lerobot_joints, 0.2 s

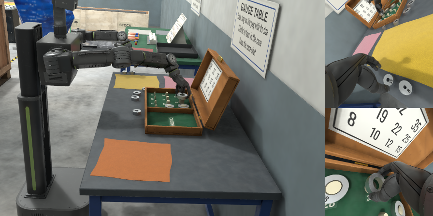R joints 98 -4 -121 38 -97 69 -97, 710 -56 55, 1 0 -100, 82 -58 0, 48, tips 12 9 104, 20 70 105, 5 70 105, -8 36 47, -19 35 43. L joints 110 100 -108 103 108 -62 -36, 417 464 66, 0 0 -100, -82 57 0, 50, tips 13 -8 105, 20 -71 105, 5 -70 105, -8 -34 56, -18 -33 50. Torso joints 649. Base. Camera 471 -1783 703, 7 92 -39, 100 -5 7
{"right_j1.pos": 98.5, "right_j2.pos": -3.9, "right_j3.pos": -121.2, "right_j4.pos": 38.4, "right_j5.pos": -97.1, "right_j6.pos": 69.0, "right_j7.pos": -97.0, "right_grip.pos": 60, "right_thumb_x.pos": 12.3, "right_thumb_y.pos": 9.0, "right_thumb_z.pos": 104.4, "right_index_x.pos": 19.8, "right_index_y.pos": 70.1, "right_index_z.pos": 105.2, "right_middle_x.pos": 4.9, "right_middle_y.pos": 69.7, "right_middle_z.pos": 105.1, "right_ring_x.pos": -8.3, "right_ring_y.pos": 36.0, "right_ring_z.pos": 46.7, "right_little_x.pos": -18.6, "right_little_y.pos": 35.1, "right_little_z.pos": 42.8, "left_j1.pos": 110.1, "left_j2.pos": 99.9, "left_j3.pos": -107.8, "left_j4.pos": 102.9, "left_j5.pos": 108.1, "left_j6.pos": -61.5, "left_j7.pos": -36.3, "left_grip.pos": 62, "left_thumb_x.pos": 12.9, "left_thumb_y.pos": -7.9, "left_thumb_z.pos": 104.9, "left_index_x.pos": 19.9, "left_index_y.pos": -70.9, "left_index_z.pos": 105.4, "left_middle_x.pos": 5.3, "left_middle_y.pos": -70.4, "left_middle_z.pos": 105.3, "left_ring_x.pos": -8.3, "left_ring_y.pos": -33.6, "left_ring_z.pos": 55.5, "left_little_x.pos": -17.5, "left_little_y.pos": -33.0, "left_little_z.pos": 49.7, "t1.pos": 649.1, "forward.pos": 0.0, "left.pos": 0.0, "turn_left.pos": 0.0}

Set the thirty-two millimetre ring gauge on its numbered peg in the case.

{"right_j1.pos": 98.3, "right_j2.pos": -3.9, "right_j3.pos": -121.2, "right_j4.pos": 38.4, "right_j5.pos": -97.2, "right_j6.pos": 68.9, "right_j7.pos": -96.8, "right_grip.pos": 42, "right_thumb_x.pos": 13.4, "right_thumb_y.pos": 34.0, "right_thumb_z.pos": 99.5, "right_index_x.pos": 19.1, "right_index_y.pos": 57.2, "right_index_z.pos": 103.2, "right_middle_x.pos": 5.0, "right_middle_y.pos": 57.5, "right_middle_z.pos": 102.4, "right_ring_x.pos": -8.4, "right_ring_y.pos": 35.8, "right_ring_z.pos": 46.9, "right_little_x.pos": -18.3, "right_little_y.pos": 35.1, "right_little_z.pos": 42.8, "left_j1.pos": 110.1, "left_j2.pos": 99.9, "left_j3.pos": -107.8, "left_j4.pos": 103.0, "left_j5.pos": 108.1, "left_j6.pos": -61.5, "left_j7.pos": -36.3, "left_grip.pos": 63, "left_thumb_x.pos": 13.0, "left_thumb_y.pos": -7.6, "left_thumb_z.pos": 104.9, "left_index_x.pos": 19.9, "left_index_y.pos": -71.2, "left_index_z.pos": 105.4, "left_middle_x.pos": 5.3, "left_middle_y.pos": -70.6, "left_middle_z.pos": 105.3, "left_ring_x.pos": -8.3, "left_ring_y.pos": -33.6, "left_ring_z.pos": 55.6, "left_little_x.pos": -18.0, "left_little_y.pos": -33.1, "left_little_z.pos": 49.1, "t1.pos": 649.1, "forward.pos": -0.1, "left.pos": 0.0, "turn_left.pos": 0.0}
